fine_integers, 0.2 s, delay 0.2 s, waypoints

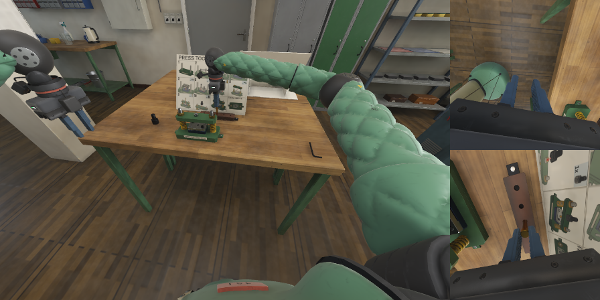R 885 -134 946, -1 0 -100, 93 -36 0, 15. L 623 340 1030, 0 0 -100, 86 -50 0, 26. Camera 144 -15 1316, 71 -16 -69, -21 -98 0
88498,-13411,94625,-25925,-17737,95,1495,62311,33984,103044,27221,15674,-26,2571

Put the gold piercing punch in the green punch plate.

88492,-13379,96166,-25886,-17759,31,0,62320,33931,103059,27258,15696,-29,2571
